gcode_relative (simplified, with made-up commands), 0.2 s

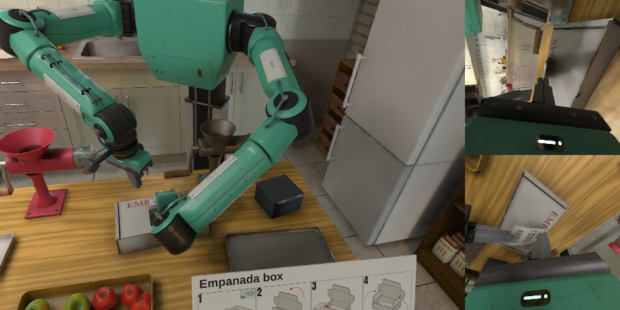R 550 61 169, -17 2 -98, -13 -99 1, 0. L 559 149 132, -72 -53 -45, 36 27 -89, 0. Base. Camera 1078 472 717, -79 -22 -57, -31 95 7

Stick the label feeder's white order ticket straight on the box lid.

T1 G91 G1 X-11.6 Y9.5 Z-17.4 A0.0 B0.0 C0.0 S0.1
T2 G91 G1 X3.1 Y2.8 Z-11.9
